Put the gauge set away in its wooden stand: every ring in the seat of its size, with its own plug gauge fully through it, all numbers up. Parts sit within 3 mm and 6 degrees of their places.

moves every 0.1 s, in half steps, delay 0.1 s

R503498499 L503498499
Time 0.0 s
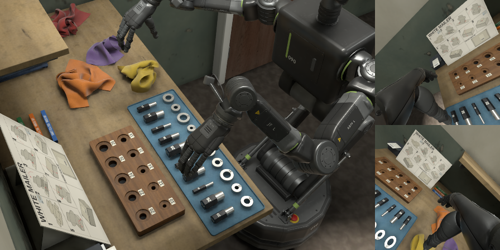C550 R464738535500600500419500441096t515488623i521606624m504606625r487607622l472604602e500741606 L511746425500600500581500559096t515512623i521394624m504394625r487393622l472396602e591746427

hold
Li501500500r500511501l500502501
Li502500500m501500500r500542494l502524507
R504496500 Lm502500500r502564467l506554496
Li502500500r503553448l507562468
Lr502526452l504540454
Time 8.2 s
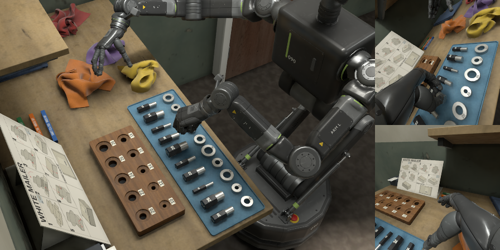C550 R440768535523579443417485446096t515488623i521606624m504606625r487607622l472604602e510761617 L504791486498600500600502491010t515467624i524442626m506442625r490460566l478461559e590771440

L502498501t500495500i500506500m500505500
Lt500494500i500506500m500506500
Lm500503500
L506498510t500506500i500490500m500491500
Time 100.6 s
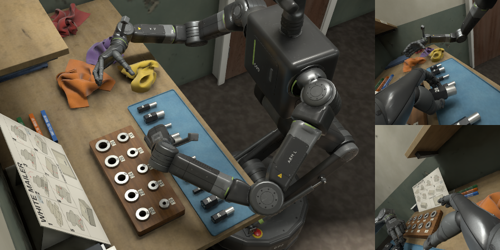C550 R441774532542523412412486455096t515488623i521606624m504606625r487607622l472604602e513788611 L485790474515593532544523413028t514475624i523433625m506431625r490460560l479460554e556766407

L440448509470496543500m500513495r500499497l500499498e469460505
L440458509470494543500e471466506
L441462511470494543500e471470508
L442470514470496543500r500499498l500499498e472476511
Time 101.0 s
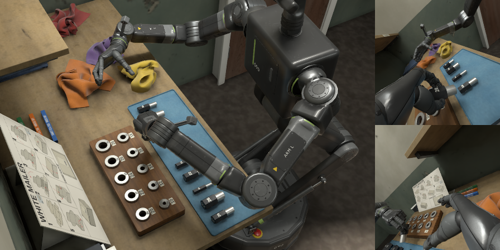C550 R441774532542523412412486455096t515488623i521606624m504606625r487607622l472604602e513788611 L472783475486598512541517410028t515475624i523433625m506431625r490459558l478459553e550759408

L442474514470496543500
L444480515470496543500
L444484515469494545500r500498499
L445486518469494545500
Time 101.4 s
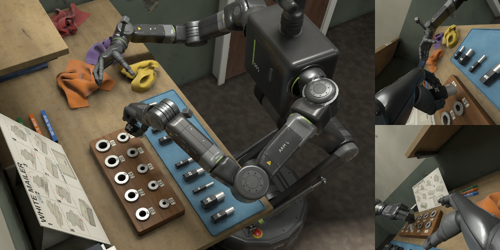C550 R441774532542523412412486455096t515488623i521606624m504606625r487607622l472604602e513788611 L458779477458590491540510409028t515475624i523433625m506431625r490458556l478458551e544756411

L446492516469496545500
L447500512470496543500
L447512508470496543500
L447524499474496541500
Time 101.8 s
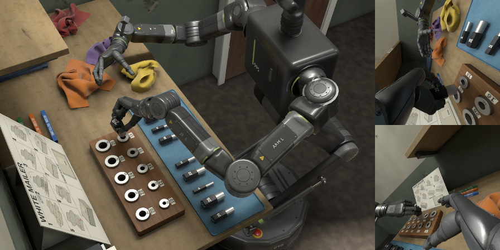C550 R441774532542523412412486455096t515488623i521606624m504606625r487607622l472604602e513788611 L446778480434570472541502409028t516475624i523433625m506431625r490457556l478458551e540758417

L448534488477496533500
L457534483485498522500
L470528483492498512500
L486514489
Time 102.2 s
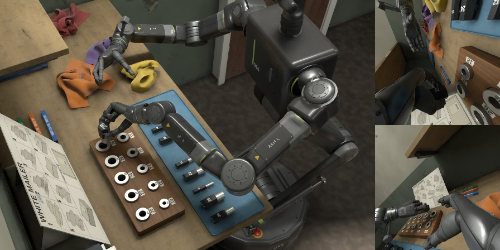C550 R441774532542523412412486455096t515488623i521606624m504606625r487607622l472604602e513788611 L436784477425555464542499409028t516475624i523433625m506431625r490457556l478458551e540764421

hold
hold
hold
hold
L504498497
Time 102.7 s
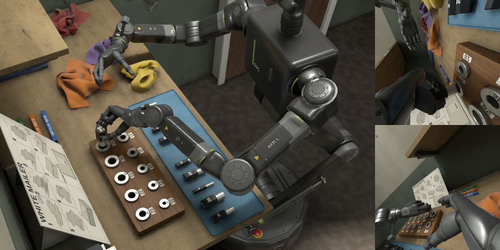C550 R441774532542523412412486455096t515488623i521606624m504606625r487607622l472604602e513788611 L435785476424555464543499410028t516475624i523433625m506432625r490457556l478458551e540764421

L502500496501500498500
L502502496502500496500
L501504498t500473491i499514496
L503506499
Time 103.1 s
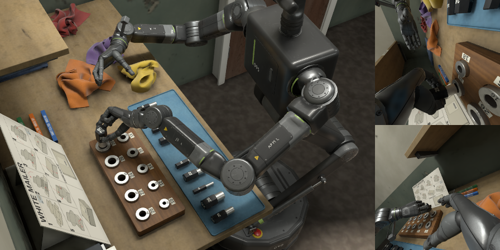C550 R441774532542523412412486455096t515488623i521606624m504606625r487607622l472604602e513788611 L435787476425556464543499410028t516475624i523433625m507431625r490457556l478458551e540764421

L503508499
L503508499
L503508499
L505512498
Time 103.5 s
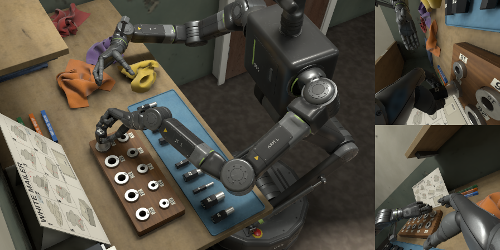C550 R441774532542523412412486455096t515488623i521606624m504606625r487607622l472604602e513788611 L435789476425556464543499410028t516475624i524433625m507431625r490457556l478458551e540765421

L504508497
L503508499
L503506499
L504508500
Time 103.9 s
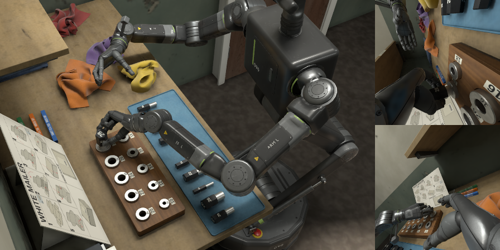C550 R441774532542523412412486455096t515488623i521606624m504606625r487607622l472604602e513788611 L435792476426556464543499410028t516475624i524433625m507431625r490457556l478458551e540767422

L504508500
L503508499
L503508499
L503506499
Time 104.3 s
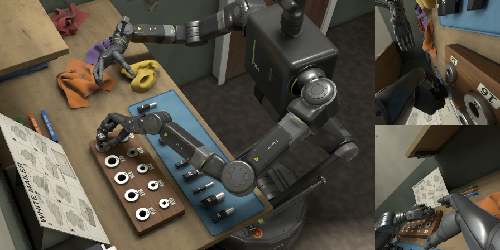C550 R441774532542523412412486455096t515488623i521606624m504606625r487607622l472604602e513788611 L435794476425556464543499410028t516475624i524433625m507431625r490457556l478458551e541768422

hold
hold
Lt500474491i498513496
L503498499500498500500t500487497i499506498m500506498
L503498499500496500500t500501500i500499500m500500501
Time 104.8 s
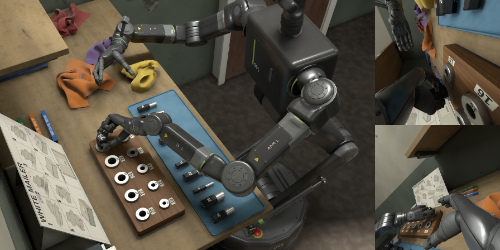C550 R441774532542523412412486455096t515488623i521606624m504606625r487607622l472604602e513788611 L435795476425556464543499410028t516475624i524433625m507431625r490457556l478458551e541768423

L503498499500496500500m500499500
L503498499500496500500t500501500i500499500m500498500
L503498499500494500500t500501500i500498500m500498499
L504496502500494500500t500503500i500497500m500497500
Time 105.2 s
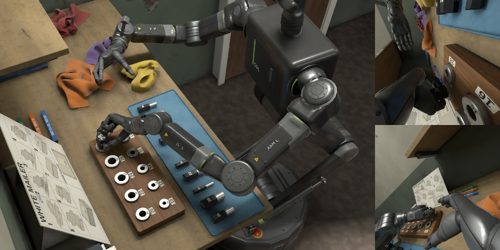C550 R441774532542523412412486455096t515488623i521606624m504606625r487607622l472604602e513788611 L435795476427556462545499411033t516477624i524431625m507429626r490457556l478458551e541769424

L511484505501496498500t500509500i500490500m500492500r500501502l500501501
L521470508504500495500t499510500i500488500m500490500r500502506l501502505
L529450510511502486500i499491500m499493500r500502504l500501504
L534442512519504474500r500501507l500501503
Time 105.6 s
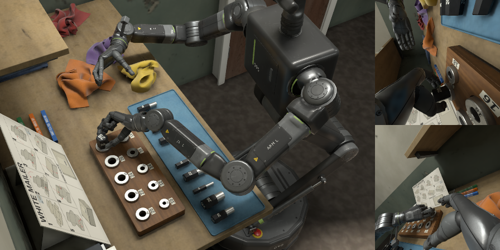C550 R441774532542523412412486455096t515488623i521606624m504606625r487607622l472604602e513788611 L438792477429559462547500412050t515486624i524420625m507420626r490458559l478460554e540767422

L536442518526506464500t500501500r500501505l501502503
L540452524530508457500r500501505l501502503
L541466531534508454500
L542480536534506452500
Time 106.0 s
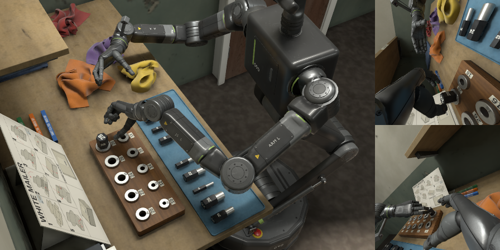C550 R441774532542523412412486455096t515488623i521606624m504606625r487607622l472604602e513788611 L445782482445580477544504410054t515488624i523419625m506419626r490460565l479462557e537758420

L543490539534506452500l500499501
L543498539534508454500
L545504540535508455500e489506517
L544508537534506454500l500500501
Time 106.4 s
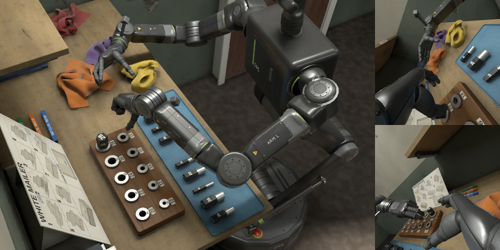C550 R441774532542523412412486455096t515488623i521606624m504606625r487607622l472604602e513788611 L454782491473596500542512410054t515488624i523419625m506419626r490460566l479461558e535758423

L542510536534506454500l500500501
L542512538534508454500
L540518537534508454500
L539524539534508454500
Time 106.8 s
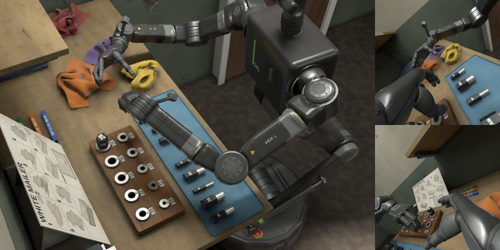C550 R441774532542523412412486455096t515488623i521606624m504606625r487607622l472604602e513788611 L464784499504597523542519411054t515488624i523419625m506419626r490460566l479461559e534763429

L535534537532506458500
L532538535526504464500
L525540530519504476500
L520534523511502487500
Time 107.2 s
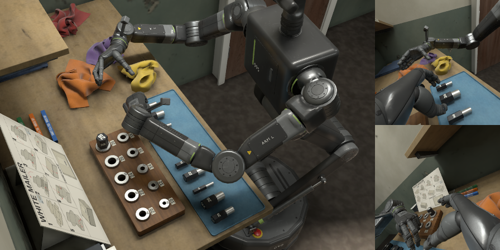C550 R441774532542523412412486455096t515488623i521606624m504606625r487607622l472604602e513788611 L471791507531586541545525414054t515488624i523419625m506419626r490460566l479461559e534770435

L514520513505502494500
L507506504501500498500
hold
hold
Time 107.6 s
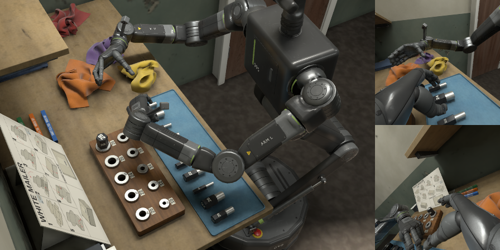C550 R441774532542523412412486455096t515488623i521606624m504606625r487607622l472604602e513788611 L473795510535583544545526415054t515488624i523419625m506419626r490460566l479461559e535772436

hold
L501510503t500495500i500505500m500505500
L498522504
L496536507500502500500t500495500i500505500m500505500
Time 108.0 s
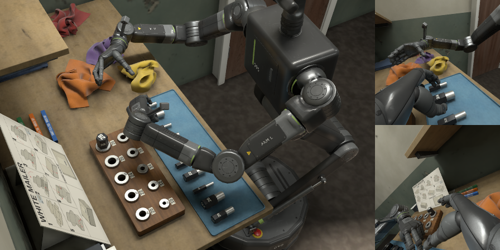C550 R441774532542523412412486455096t515488623i521606624m504606625r487607622l472604602e513788611 L473797510535583543545526415048t515485624i523422626m506423626r490460566l479461559e535773437

L496540509t500496500i500505500m500505500
L498534508t500496500i500505500m500505500
L500524504t500496500i500505500m500505500
L500512500t500496500i500505500m500505500
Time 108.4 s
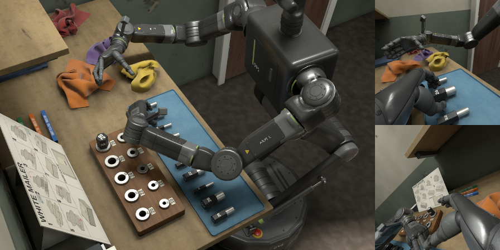C550 R441774532542523412412486455096t515488623i521606624m504606625r487607622l472604602e513788611 L472804512536583543544526414037t515480625i523428626m506428625r490460566l479461559e535775441

Lt500496500i500505500m500505500
L501500498t500496500i500505500m500505500
Lt499495500i500505500m500501500
L503500499t500495500i500506500
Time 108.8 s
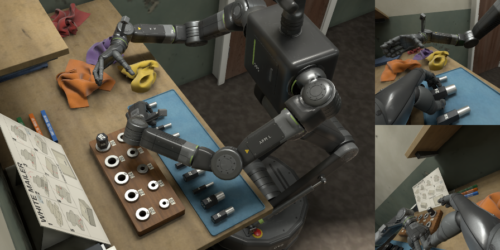C550 R441774532542523412412486455096t515488623i521606624m504606625r487607622l472604602e513788611 L472805512535583543545526414029t515476625i523433626m506431626r490460566l479461559e535775441

Lt500499500i500501500m500502499
Lt501489497i499506498m500508497r500500499l500500499
L504498497t501479493i499511496m500513495r500500497l501500497
L503486495499500502500t502472490i498515495m500516494e498490490
L503470490497500505500r500500497
